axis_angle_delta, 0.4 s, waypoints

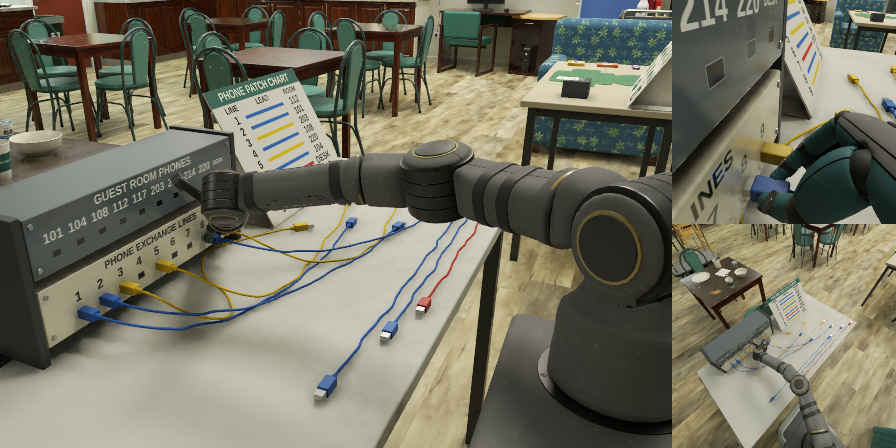R 706 -236 878, 65 -10 -75, -14 -99 0, 3, tips 12 29 104, 13 51 105, 6 38 53. Base. Camera 114 560 1312, 38 -84 -39, -91 -41 0

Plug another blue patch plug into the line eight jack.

position: 0.8 0.2 0.0; rotation: -0.05 -0.06 1.00 0.4; gripper: 0.0; thumb: 0.6 2.9 -1.5; index: 0.6 -3.0 -1.6; middle: 0.0 0.0 0.0
base: 0.0 0.0 0.0
